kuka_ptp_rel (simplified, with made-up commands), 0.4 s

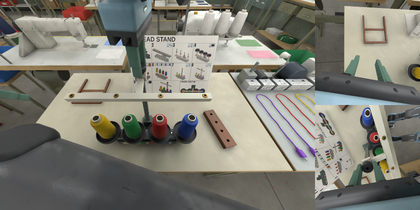R joints 158 -9 -93 73 -54 92 164, 414 129 1072, 2 1 -100, -99 -13 -2, 30. L joints 142 126 -84 131 -88 84 8, 300 544 955, 50 2 -87, 4 -100 0, 46. Torso joints 328. Base. Head 17 53. Camera 210 22 1220, 57 17 -80, 29 -96 0

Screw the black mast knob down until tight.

R: PTP_REL {A1 0.06, A2 0.06, A3 0.02, A4 0.21, A5 -0.24, A6 -0.19, A7 -0.09}
R: GRIP(46.2)
